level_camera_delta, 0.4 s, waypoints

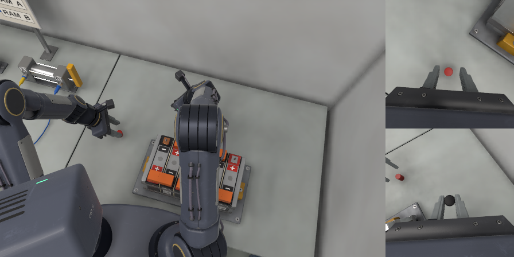R -16 959 563, -40 84 36, 67 0 74, 21. L -242 1039 491, 45 89 12, 26 0 -97, 43. Base. Camera 1099, 4 90 43, 100 -4 0

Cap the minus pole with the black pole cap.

R480457403499470500479 L500500500 B500500500
